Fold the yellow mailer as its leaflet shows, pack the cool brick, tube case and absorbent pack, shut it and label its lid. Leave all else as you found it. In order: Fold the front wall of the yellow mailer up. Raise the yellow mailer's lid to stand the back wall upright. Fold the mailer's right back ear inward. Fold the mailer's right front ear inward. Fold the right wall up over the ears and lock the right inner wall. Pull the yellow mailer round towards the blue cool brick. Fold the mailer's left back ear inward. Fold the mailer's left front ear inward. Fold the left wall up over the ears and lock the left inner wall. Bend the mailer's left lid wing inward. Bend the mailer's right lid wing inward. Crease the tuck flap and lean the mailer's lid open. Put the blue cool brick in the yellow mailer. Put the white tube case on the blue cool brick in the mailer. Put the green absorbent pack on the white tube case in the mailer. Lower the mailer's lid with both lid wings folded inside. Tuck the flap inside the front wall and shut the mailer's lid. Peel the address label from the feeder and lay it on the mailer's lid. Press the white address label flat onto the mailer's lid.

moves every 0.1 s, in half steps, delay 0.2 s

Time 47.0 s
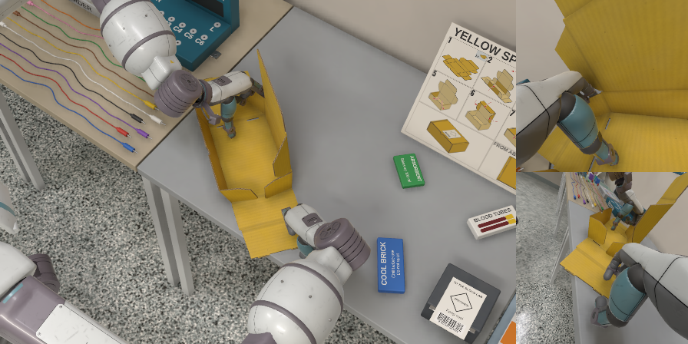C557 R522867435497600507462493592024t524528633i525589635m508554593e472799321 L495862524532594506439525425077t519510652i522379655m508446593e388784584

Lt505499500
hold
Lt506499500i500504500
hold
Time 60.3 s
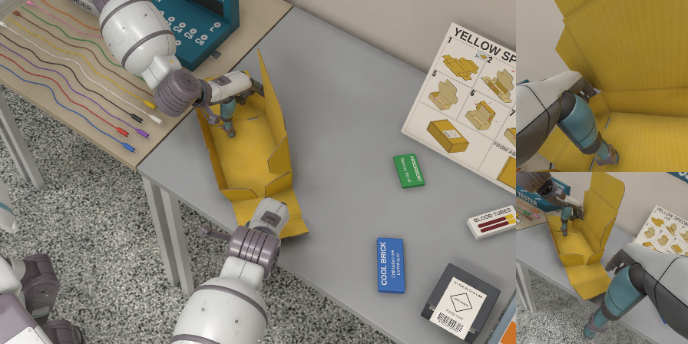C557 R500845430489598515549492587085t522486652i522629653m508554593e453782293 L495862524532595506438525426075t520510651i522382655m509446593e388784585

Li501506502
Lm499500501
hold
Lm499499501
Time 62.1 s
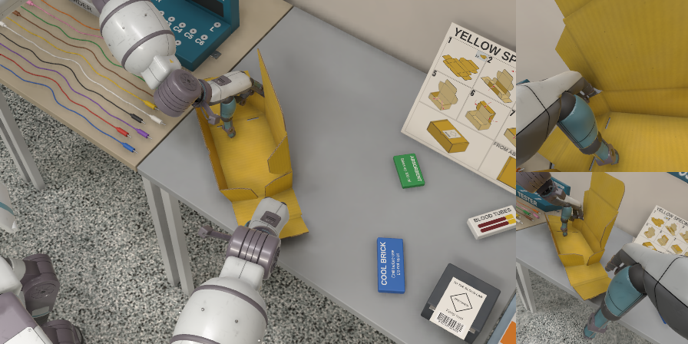C557 R500845430489598515549492587085t522486652i522629653m508554593e453782293 L495862524532595506438525426075t520510651i522382655m509446593e387784585

Li500508501
Li500507501
hold
hold
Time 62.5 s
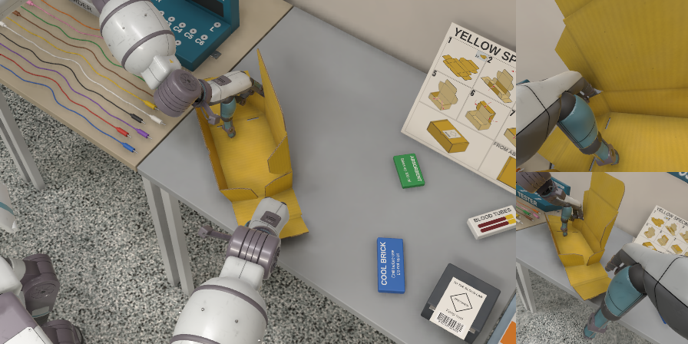C557 R500845430489598515549492587085t522486652i522629653m508554593e453782293 L495862524532595506438525426076t520510651i522380655m509446593e387784585

Li500506501
hold
hold
Lm500499500
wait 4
Lm499500501
hold
Li500507501
hold
hold
hold
Lm500499501
hold
Lm501499500
hold
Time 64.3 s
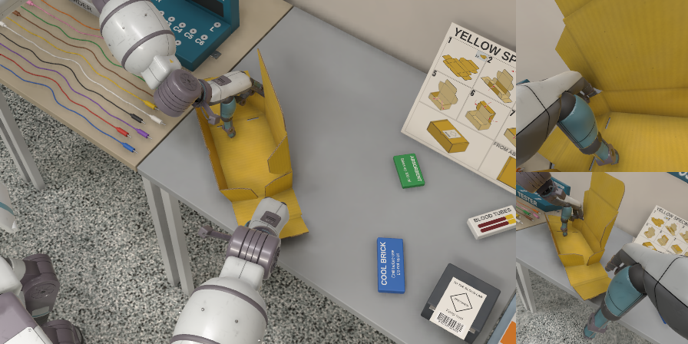C557 R500845430489598515549492587085t522486652i522629653m508554593e453782293 L495862524532595505438525426075t520510651i522382655m508446593e387784585

Li501506502
hold
Lm500500501
hold
hold
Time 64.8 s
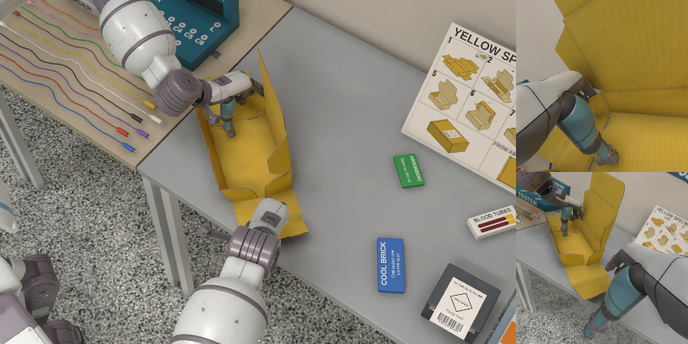C557 R500845430489598515549492587085t522486652i522629653m508554593e453782293 L495862524532595506438525426077t520510651i522380655m509445592e387784585

Li501508501m500499501
Li501507501
hold
Li500507502
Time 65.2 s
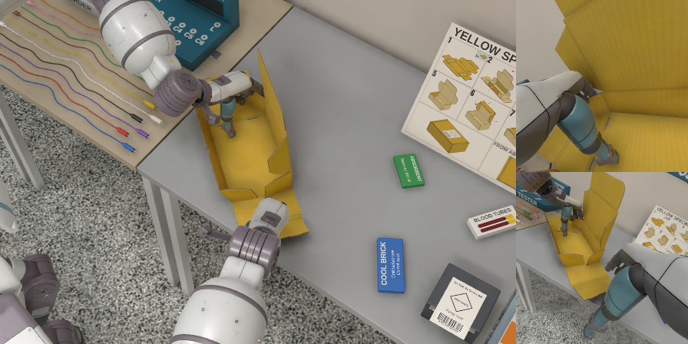C557 R500845430489598515549492587085t522486652i522629653m508554593e453782293 L495862524532595506438525426075t520510651i522382655m509446593e387784585

hold
Li500507501m499499501
Li501507501
hold
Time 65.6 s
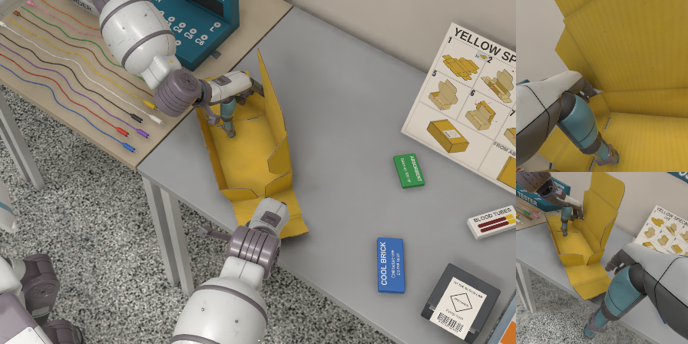C557 R500845430489598515549492587085t522486652i522629653m508554593e453782293 L495862524532595506438525426077t520510651i522380655m509446593e387784585

R502494509498506500500t500502501i500491502 Li500506501
R497472530497524495500t500506501i500488502
R494446554495542493500t500509501i500486501e527518526 Li499507502
R490428572496556491500t500510501i500489500e547534554
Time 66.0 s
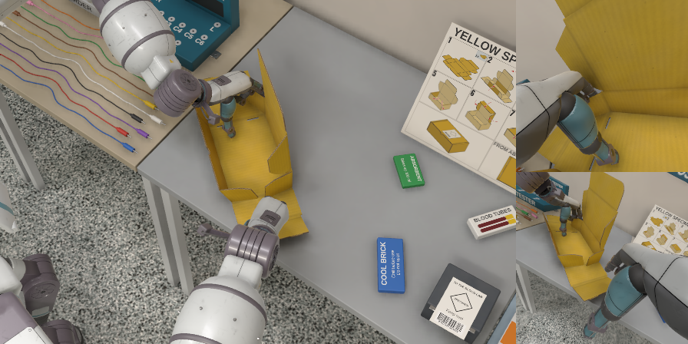C557 R500843432490598515554493584078t522489653i522621655m508554593e454782294 L495862524532595506438525426076t520510651i523381655m508445593e387784585

R492422580494564488500t500510500i500490500 Li500506501m500500501
R500420584494568488500t500510500i500490500
R507424588495568487500t500511500i500489500 Li500507501m501499501
R517436590497566487500t500511500i500489500e602518666
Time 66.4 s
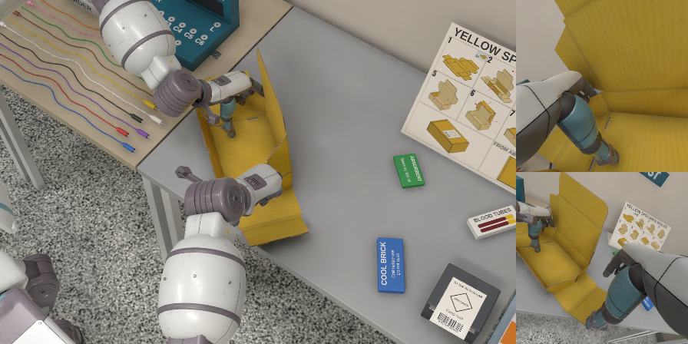C557 R498828446502599513583491555058t522502653i522607655m508554593e467789309 L495862524532595506438525426076t520510651i522380655m508446593e387784585

R527450590499564485500t499511500i500489500e592502674 Li500506501
R536470586499562485500t500510500i500495500e576502675
R534496575497552487500t500510500i500495500e552514651
R528530549496532491500t500510500i500496500e526518596 Li501507502
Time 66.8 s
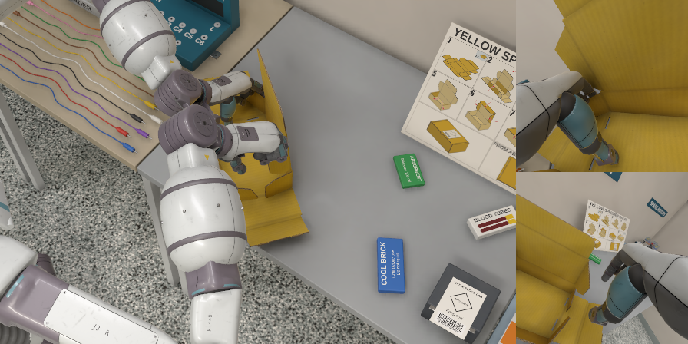C557 R503816463516598509597483514039t521515653i522594655m508554593e484791341 L495862524532595506438525426076t520510651i522381655m509446593e388784585

R520552523t500501500i500495500
R514564503i500499500 Li501506501
R512554501t500501500i500499500 Li500506501m499500501
R510534502500500500500t500502500i500498500
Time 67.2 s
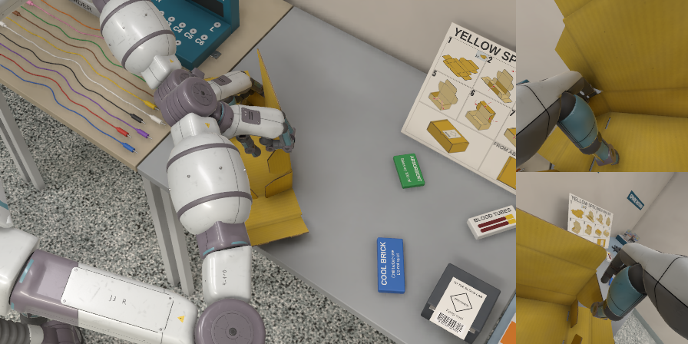C557 R507824469521598505598479501031t522521653i522590655m508554593e486796353 L495862524532595506438525426077t520510651i522380655m509446593e387784585

Rt500512498i501489498m500500498 Li500506501
Rt500502500i500500499m500500501 Lm500499500
Rt500501500i500503500m500500501
Ri499506501 Li500507502
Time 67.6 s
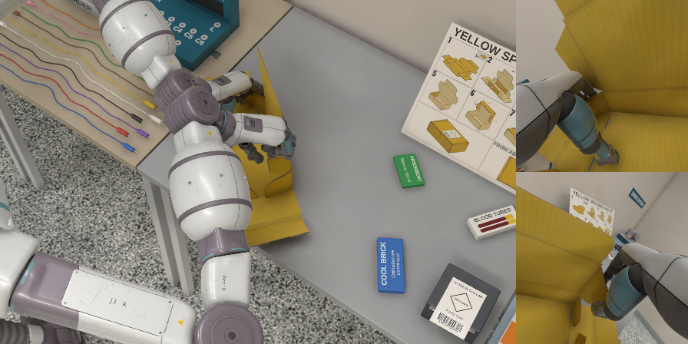C557 R507828469521598505598479500021t522528653i523584654m508554592e486798353 L495862524532595505438525426076t520510651i522381655m508446593e387784585

hold
Li500507501
R506504501 Li501507501
Li500506501
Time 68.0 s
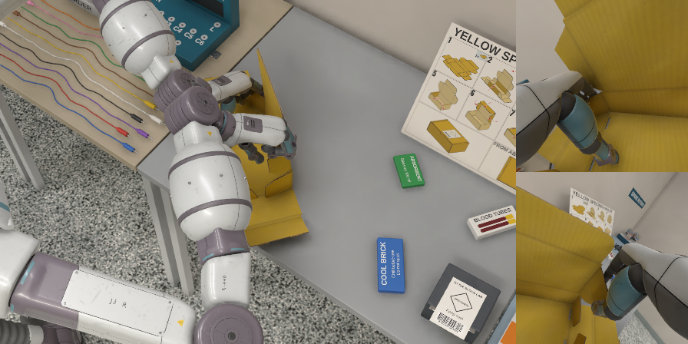C557 R507828469521598505598479501027t522526653i522590655m508554593e486798353 L495862524532595506438525426077t520510651i522380655m508446593e387784585

Li500506501
Li500505501
Li500507501
Li500507502
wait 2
Li501507501
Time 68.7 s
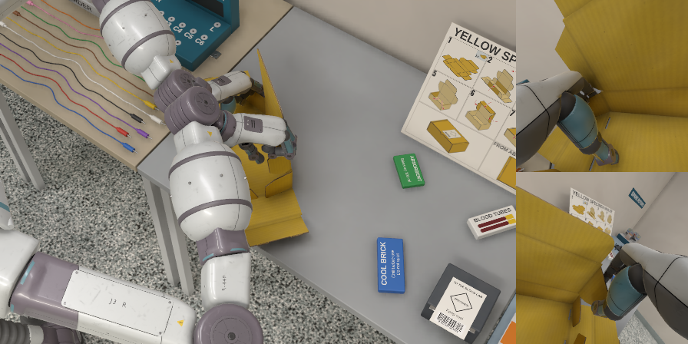C557 R508828469521598505598479501027t522526653i522590655m508554593e486798353 L495862524532595506438525426076t520510651i522381655m508446593e387784585

hold
Li501506501
Rt500501500 Li500505501
R509504496498492500500t500505500i500496500 Li500506501
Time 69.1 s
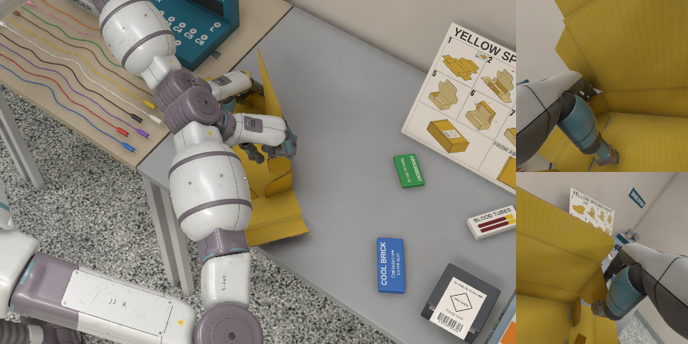C557 R508828469521598505598479501027t522526653i522590655m508554593e486798353 L495862524532595506438525426076t520510651i522381655m508446593e387784585

R519502490497478497500t500506500i501495500
R526500485495468497500i501495500e489474440
R528500486494464499500t500504500i501495500 Li500506502
R526498492494462499500t500504500i500495500
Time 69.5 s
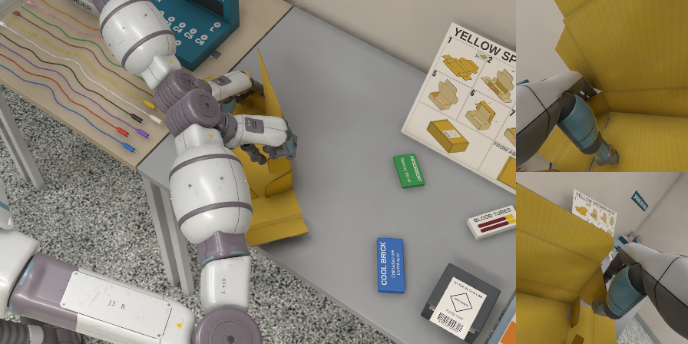C557 R509828468522597505597478510020t522530653i523587655m508554593e485795346 L495862524532595506438525426076t520510651i522381655m508446593e388784585

R524500495496462501500i500495500 Li501506501
R523500499496462499500t499499500i500495500 Li501508501
R523502499496464499500i500495500 Li500506501
R520502500496464499500i500495500e488478461 Li500505501
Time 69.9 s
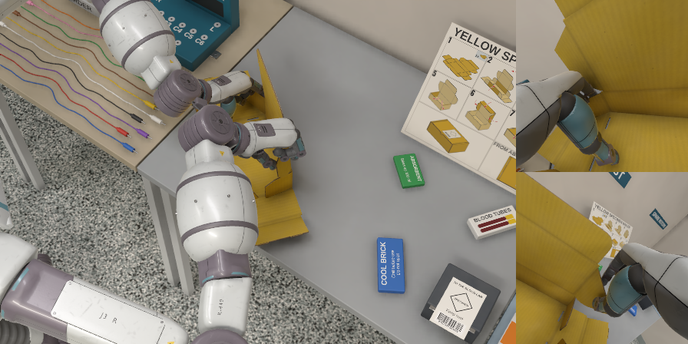C557 R513827466522597506592478532014t522533653i523582655m508554593e483792339 L495862524532595506438526426077t520510651i522379655m508446593e387784585

R518500500496462501500t500499500i501495500 Li500504501
R518500502496462501500i501495500
R518502502496462501500i501495500 Li500506501
R518504504496462501500i500495500
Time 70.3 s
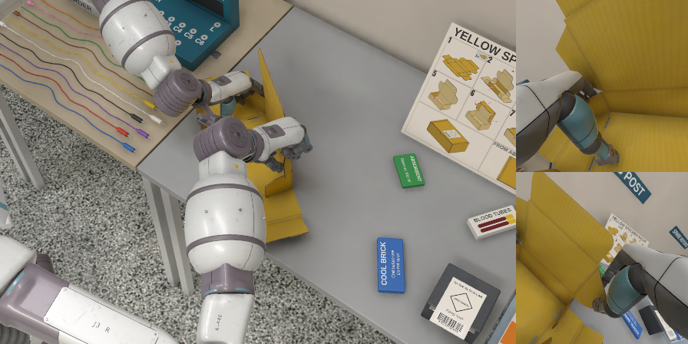C557 R516826466521598508579479558013t522531653i524575655m508554593e480787330 L495862524532595506438525426076t520510651i522380655m508445593e387784585

R516502503496462501500i500495500
R516502503496462501500i500495500 Li500506502
R518502504498462502500t499503500i500496500e497476487 Li500505501
R517502506498462502500t500507499i501496498m500500499
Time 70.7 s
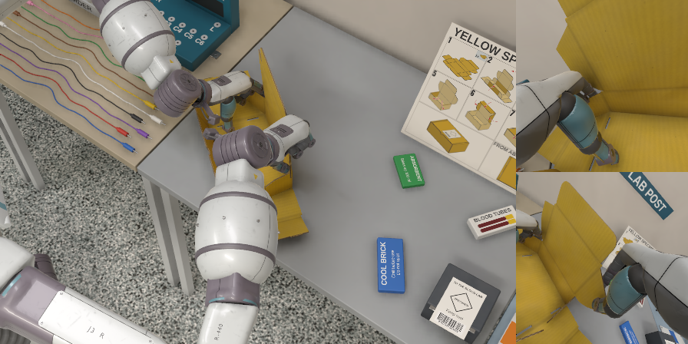C557 R518826467519598509561481577011t522531653i524569655m508554593e479784326 L495862524532595506438525426076t520510651i522381655m508445593e388784585

R517500508498460502500t500513497i501492496m500500496
R515504507497460503500t500516496i502489495
R517500508497462503500t500507498i501495498m500500496 Li501506501
R513500507498472502500t499503500m500500496
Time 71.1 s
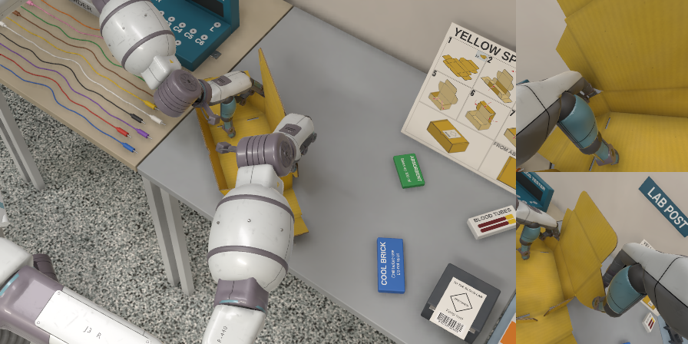C557 R520826468516598512539483591003t523536653i525565654m508554591e479780326 L495862524532595506438525426076t520510651i522381655m508445593e387784585

Ri501495499m500500496 Li500505501
R506502501m500500496
Rt499504499i501494499m500500496
Rt499506499i501492498m500500496 Lm500500501
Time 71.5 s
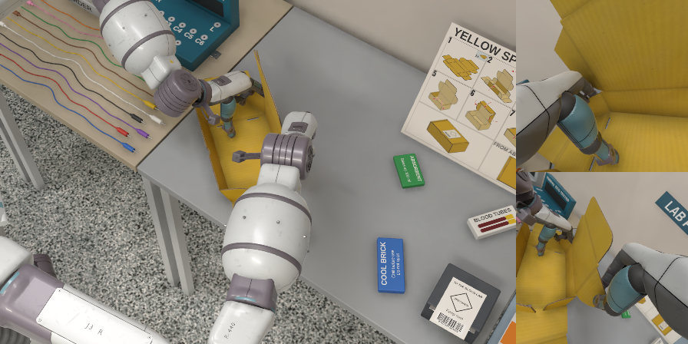C557 R522826469513598513524485596002t523538653i525565654m508554586e480780327 L495862524532595506438525426076t520510651i522382655m508445593e388784585

R504504501t499508498i501490497m500500496
R504504501500498500500t499510497i502489495m500501497 Li500506501
Rt499511497i502488495
Rt499512496i502487494m500501498 Lm500500499
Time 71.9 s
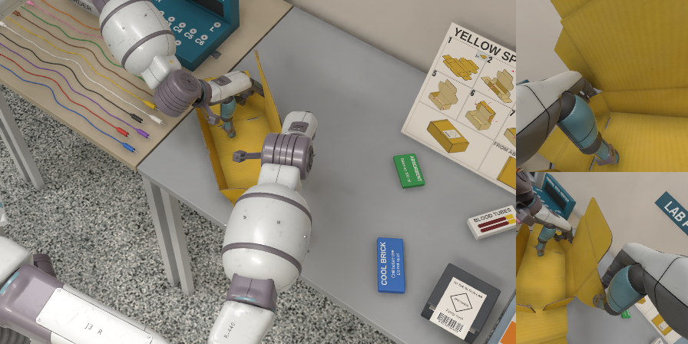C557 R522826469513598513524484596000t523538653i525564655m508554581e480780327 L495862524532595506438525426076t520510651i522381655m508446593e388784585

R504504501500500502500t500512496
Rt500513496i503485494 Li500506501
R506504501500496502500
R507504506500476502500 Lm500499501
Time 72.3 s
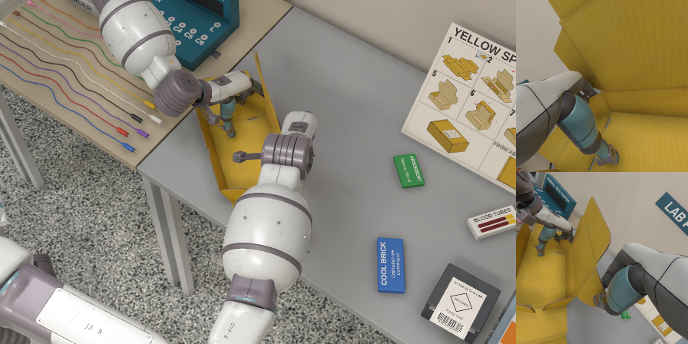C557 R522826469513598513524484596000t523540652i525563654m508556578e480780327 L495862524532595506438525426075t521510651i522382655m508446592e388784585

R512502511497454503500
R515502516497440505500
R516502520498436508500
R516502522500434510500e528520576
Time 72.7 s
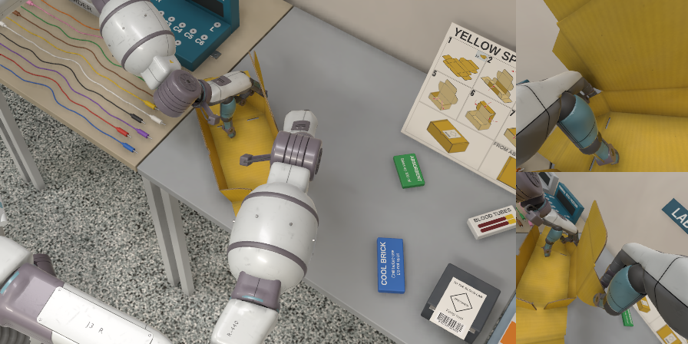C557 R522825470509599514505485599000t524540652i526564654m508556578e482781332 L495862524532595506438525426075t521509651i522382655m508446592e388784584

R515504524500434510500e531516589
R513504523500434510500 Lm500499501
R511504523500438510500
R508504518498456508500 Li501506502
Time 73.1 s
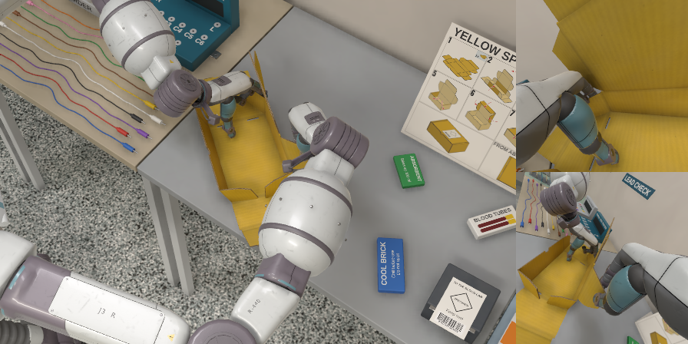C557 R524825474499599516468485593000t524540652i526564654m508556578e486784343 L495862524532595506438525426075t520509651i522382655m508446593e388783584

hold
Lm500499501
hold
Rt497511497i502484494 Li500508501
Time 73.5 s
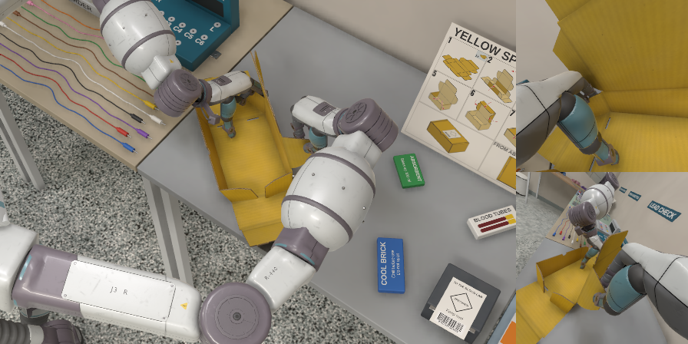C557 R525825477490598514442483580000t525541652i526564654m508556578e490786358 L495862524532595506438525426077t521510651i522380655m508446593e388784585

Li500507501
hold
hold
Lm500499501
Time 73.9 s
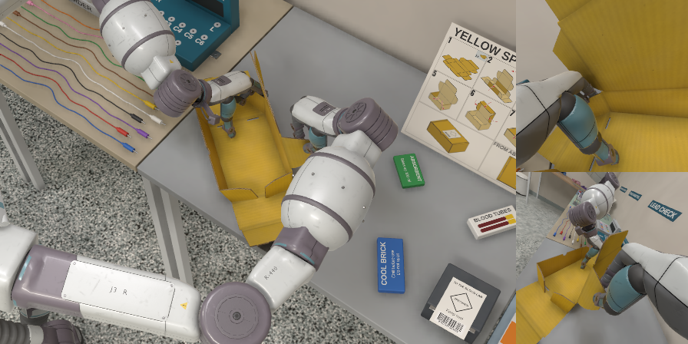C557 R524824477490599514442483580000t525541652i526564655m508556578e490786358 L495862524532595506438525426076t521510651i522381655m509445593e388784585

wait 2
R500506492500526498500t498507498i501490496
R496508483501552494500t500501500i500498500e476492405
R491508475504568493500t500499500i500501500e468484384
R491508477504570493500i500501500 Lm500500501
R492506482504570493500t500499500i500502500
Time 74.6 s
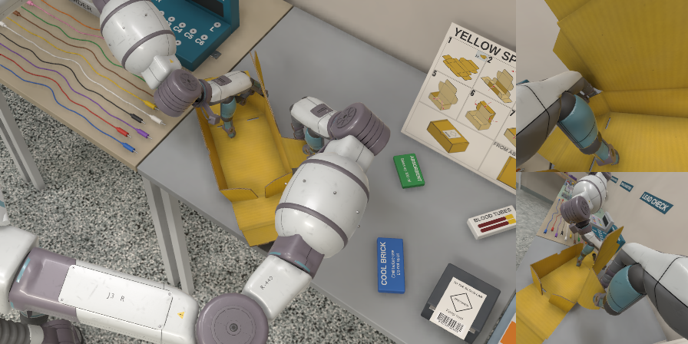C557 R524825475496599515461485591000t524540652i526565655m508556578e487784344 L495862524532595506438525426076t520510651i522381655m509445593e388784585

R491506486502568492500i500505501
R487506485503564495500t500498499i500510500
R485504484507562495500t498493500i498518499m500499506e474518453 Li500507501
R485500484508564493500t497488500i497522498m500498509e473552465
